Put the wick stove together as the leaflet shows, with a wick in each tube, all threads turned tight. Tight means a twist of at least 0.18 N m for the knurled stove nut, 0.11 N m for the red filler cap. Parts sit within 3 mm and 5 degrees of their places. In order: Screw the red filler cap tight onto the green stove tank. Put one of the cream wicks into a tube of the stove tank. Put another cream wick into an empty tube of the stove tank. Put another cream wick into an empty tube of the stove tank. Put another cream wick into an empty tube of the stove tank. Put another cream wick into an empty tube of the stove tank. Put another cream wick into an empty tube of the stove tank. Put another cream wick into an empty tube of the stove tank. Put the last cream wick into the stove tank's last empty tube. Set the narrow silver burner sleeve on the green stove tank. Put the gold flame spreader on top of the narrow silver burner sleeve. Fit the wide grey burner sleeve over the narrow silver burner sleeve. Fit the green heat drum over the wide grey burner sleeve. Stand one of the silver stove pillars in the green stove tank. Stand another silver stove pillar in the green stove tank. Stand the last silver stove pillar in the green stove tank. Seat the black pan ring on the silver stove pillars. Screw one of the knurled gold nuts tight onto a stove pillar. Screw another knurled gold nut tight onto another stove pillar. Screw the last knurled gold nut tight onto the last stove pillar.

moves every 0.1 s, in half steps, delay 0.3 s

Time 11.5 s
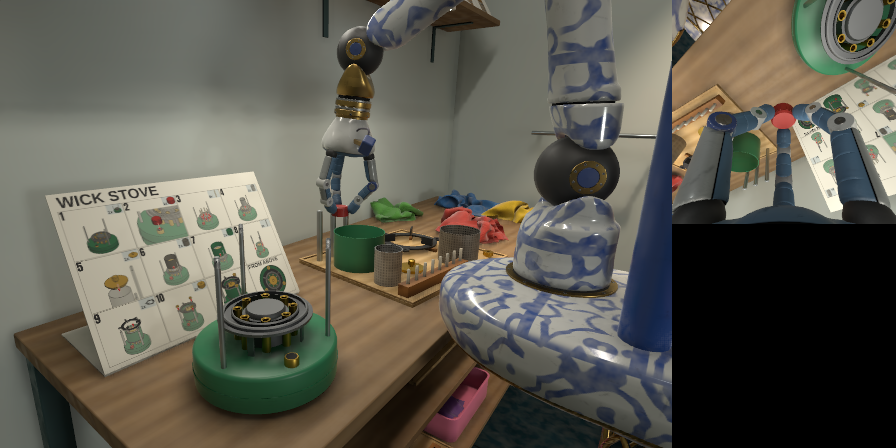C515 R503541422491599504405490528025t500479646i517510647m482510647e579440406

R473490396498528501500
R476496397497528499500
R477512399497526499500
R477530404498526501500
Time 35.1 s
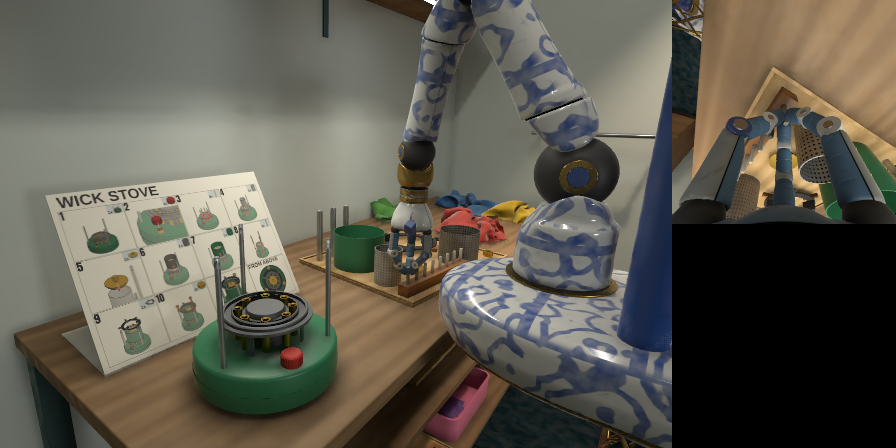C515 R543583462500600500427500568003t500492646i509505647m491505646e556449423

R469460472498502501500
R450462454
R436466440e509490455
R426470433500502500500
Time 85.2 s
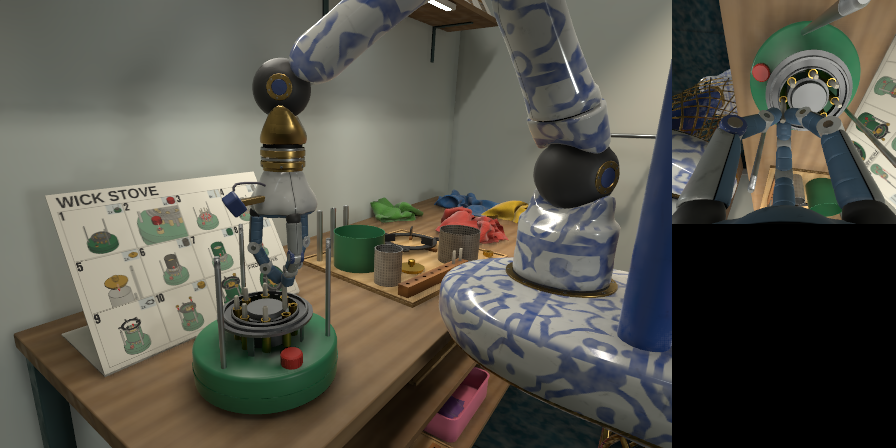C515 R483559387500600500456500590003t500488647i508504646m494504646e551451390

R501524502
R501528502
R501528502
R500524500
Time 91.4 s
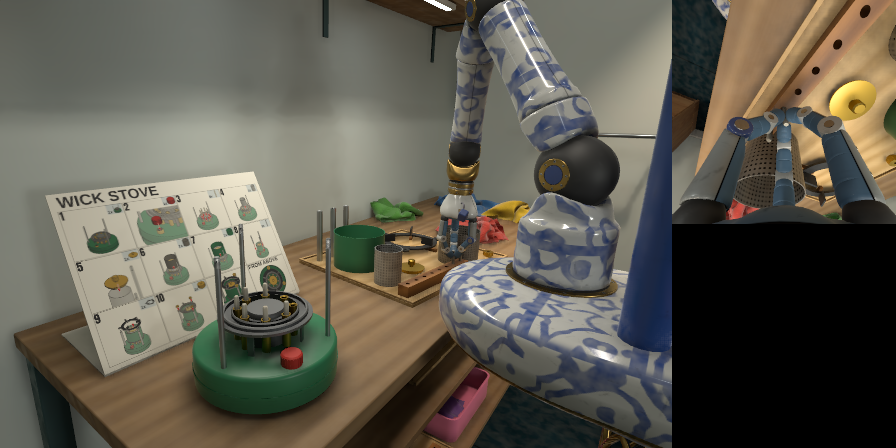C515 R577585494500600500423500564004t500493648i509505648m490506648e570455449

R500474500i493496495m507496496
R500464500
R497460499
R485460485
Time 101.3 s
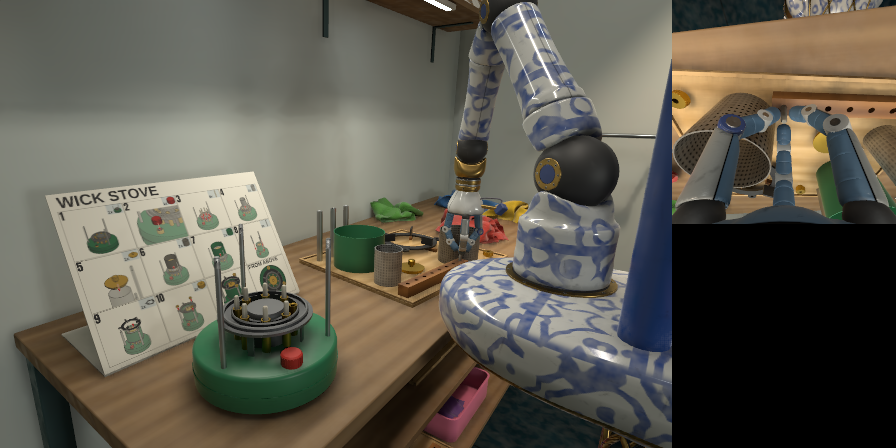C515 R583585500500600500404500471011t500488647i512507647m487507647e577456453

Rt500504497i495497496m506497496
R500498500t500506496i492496495m509495494
R500490500m508496496
R500478500
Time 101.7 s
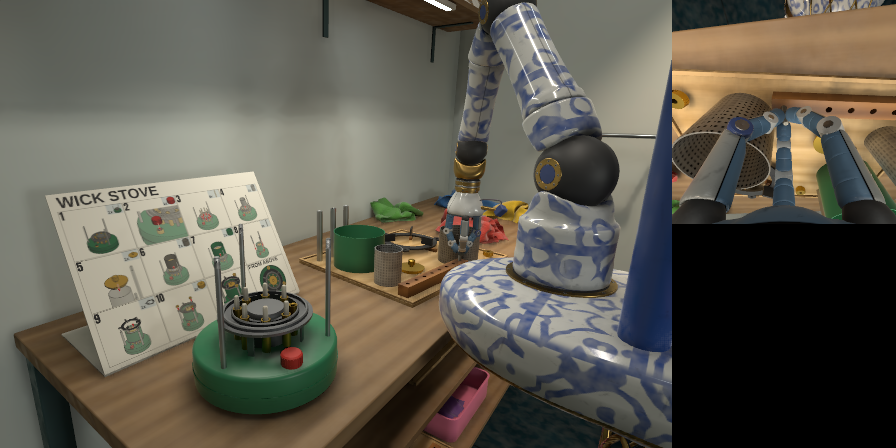C515 R583585500500600500404500471005t500492647i510505647m490505648e577456453

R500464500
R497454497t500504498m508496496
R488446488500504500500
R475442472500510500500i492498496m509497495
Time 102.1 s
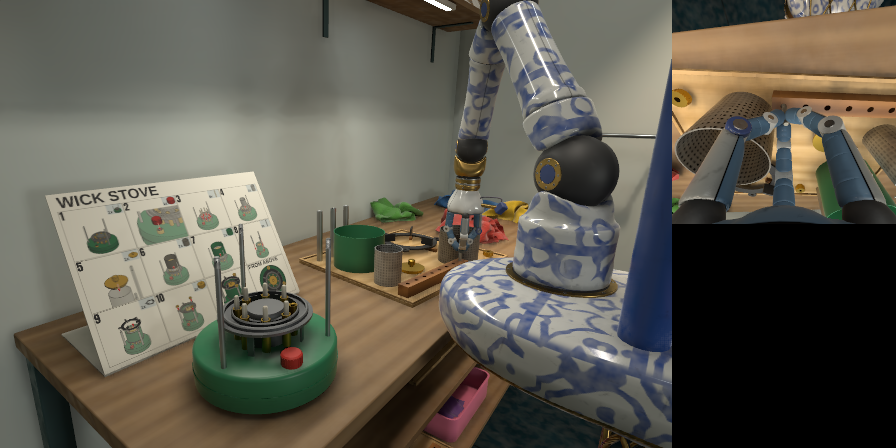C515 R583582500500600500404500471003t500493646i509505646m491505647e578454450

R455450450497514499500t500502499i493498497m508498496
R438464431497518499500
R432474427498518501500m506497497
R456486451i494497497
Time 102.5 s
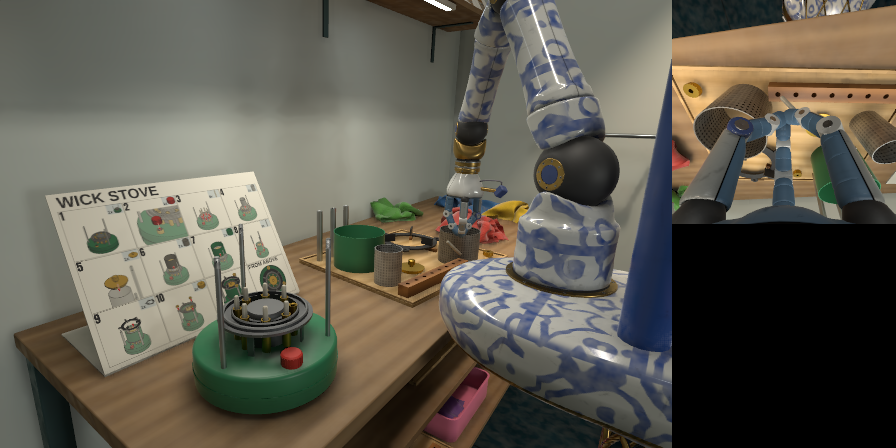C515 R579570496500600501403500476000t500496645i507504645m493503646e578447438

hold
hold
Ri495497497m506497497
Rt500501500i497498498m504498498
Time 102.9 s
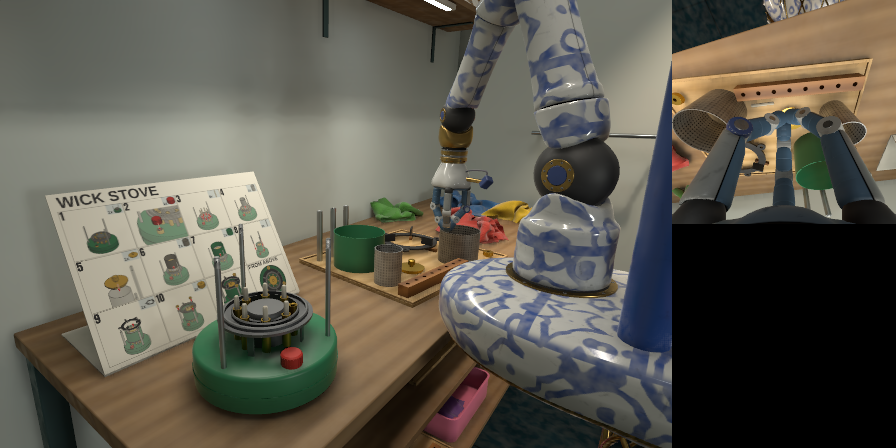C515 R568566483500600501401500485000t500495645i508504646m492504646e578444428

hold
R499500503t500500499i497499498m503499498
R499498509500498500500t500496500i500501499m500501499
R501504519500496500500t500490501i505504500m495504500
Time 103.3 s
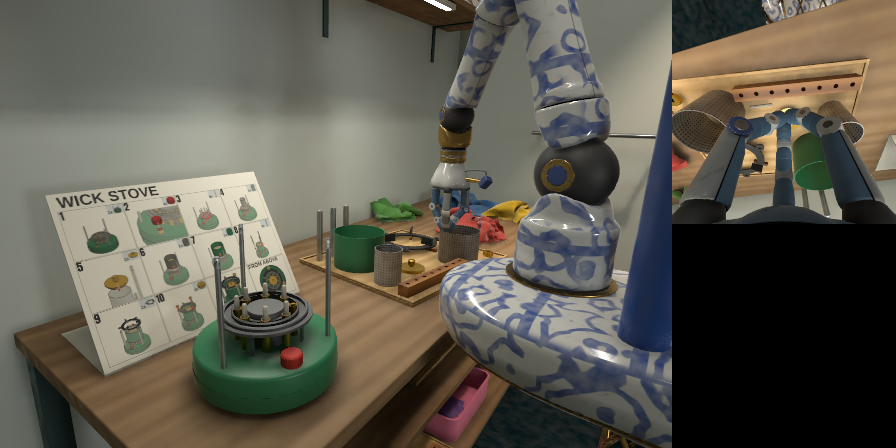C515 R568566484500600500401500485000t500495646i508504646m492504646e578444429

R502524530500494500500t500488501i507505500m493505500
R500544541500492500500m493504501
R499560550500490500500i504502501
R501570548501490502500
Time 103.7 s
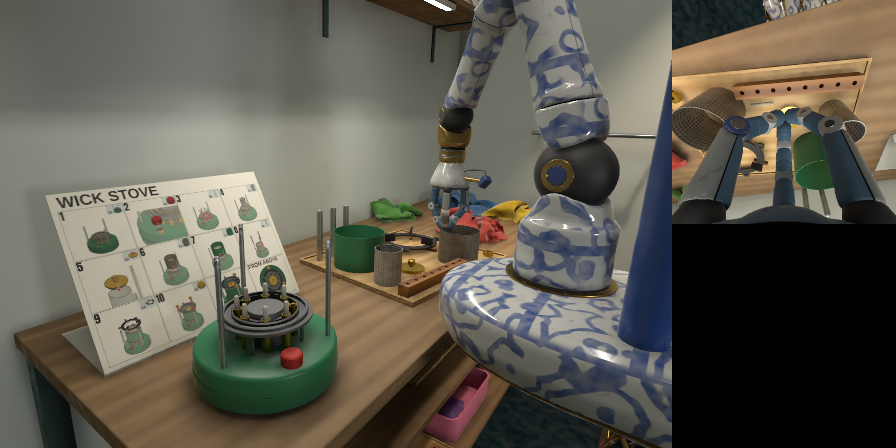C515 R568567487500600500401500483008t500488646i510506646m490506646e576446433

R500570537503492501500
R500562522503492501500
R499546509503494501500
R501528502502496499500
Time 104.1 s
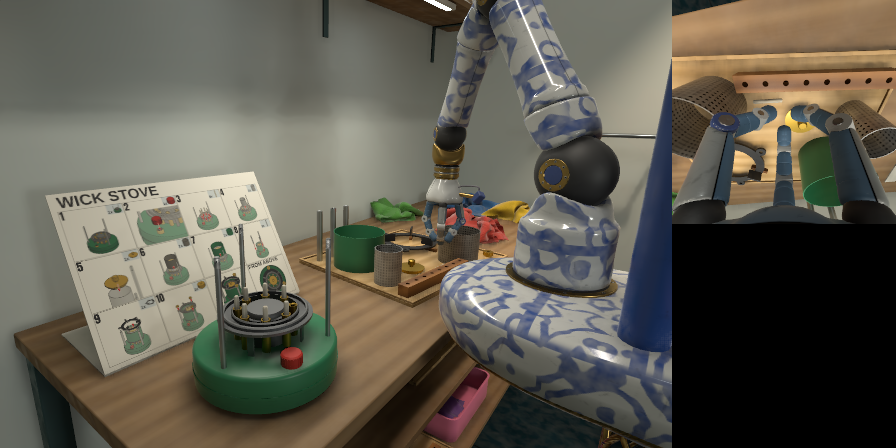C515 R568581496500600499403500476020t500482646i515509647m485509647e571455449

R502512499
R500504500
hold
hold
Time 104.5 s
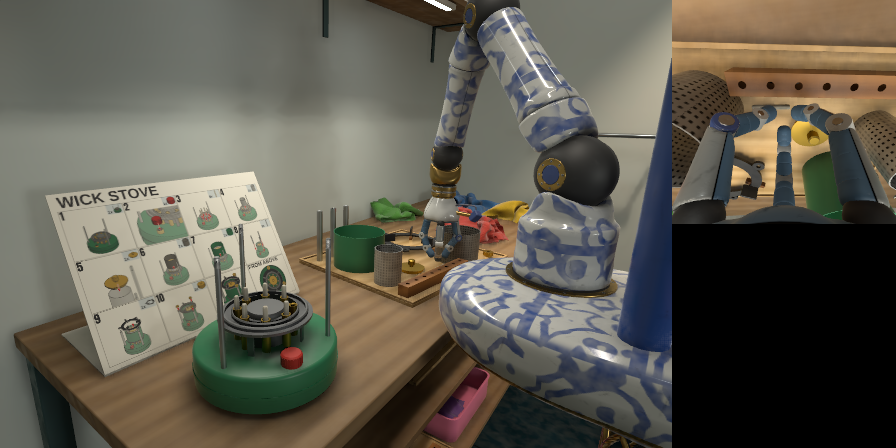C515 R568589498500600500404500473020t500482646i516509647m485509647e570459454

hold
R502512506
R505526511
R504528509
R503524503
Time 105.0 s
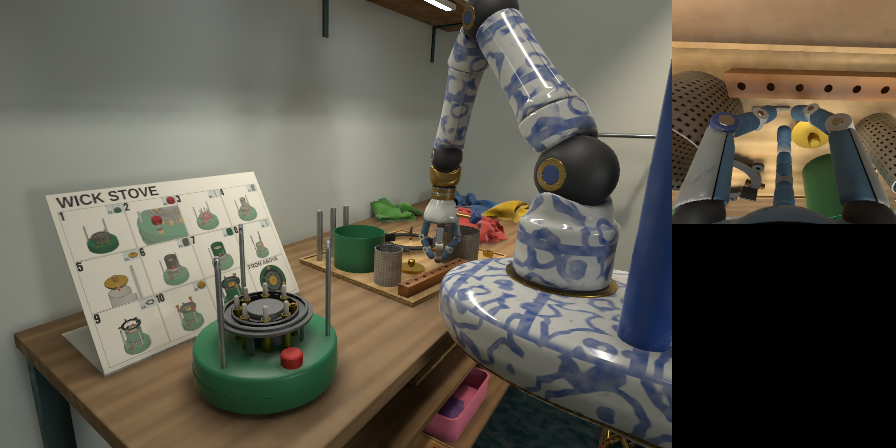C515 R568590499500600500404500473020t500482646i516509647m485509647e570460455

R502514499
hold
hold
Ri503499500
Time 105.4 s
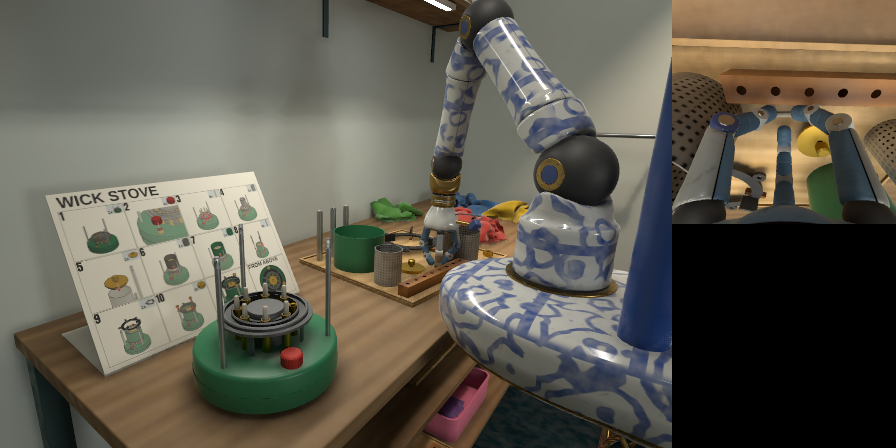C515 R569595500500600500404500473020t500482646i514510646m485509647e570463459

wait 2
R502502499i504499501
R502504499i505499501
R502504499
R500498500i506498502
hold
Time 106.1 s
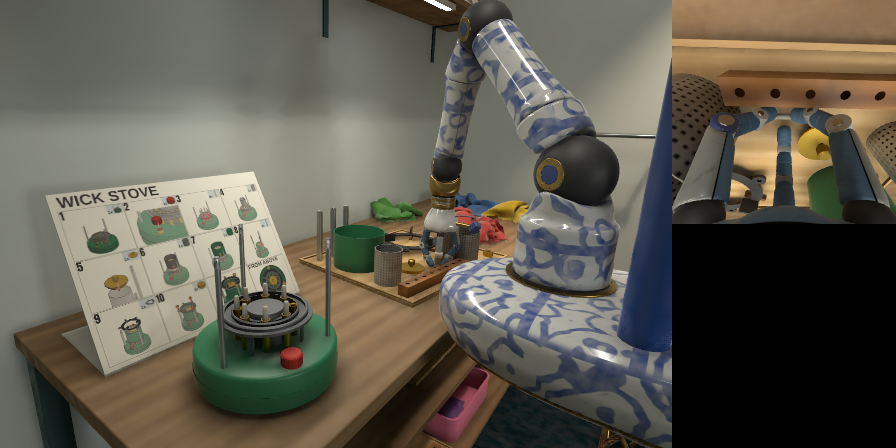C515 R569596500500600500404500473019t500482646i513510646m485509647e570463459

Ri506498502
hold
hold
hold
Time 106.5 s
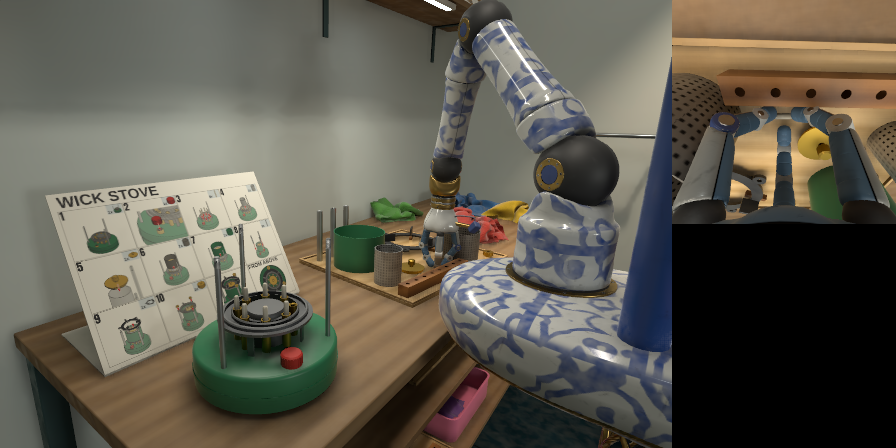C515 R569596500500600500404500473020t500482646i515510647m485509647e570463459

Ri505497500
R498502501501498502500
R498504501
R500504500
R500502500
hold
Ri504499501
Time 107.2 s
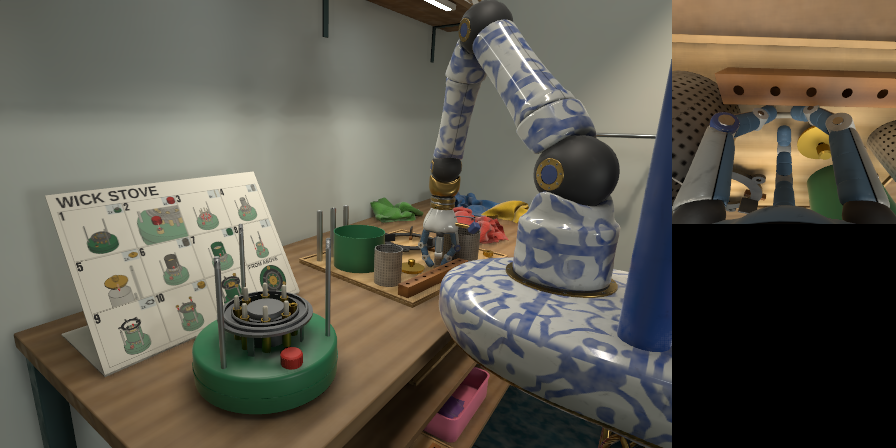C515 R569596501500600500404500472020t500482646i516508646m485509647e571463459

Rt500500501
hold
Ri504500501
hold
R500500500i503500501
R497498503499500498500
R493498505
R492498508i501500500
R492496508i498501500
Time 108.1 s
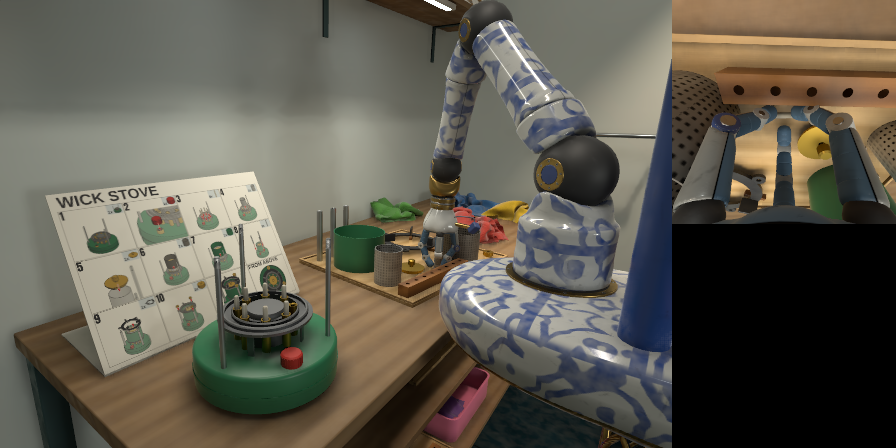C515 R569596501500600500404500473021t500482647i517509647m485509647e570463459

R491496508i497501500
R491498508i497501500
R491500508
R494496507
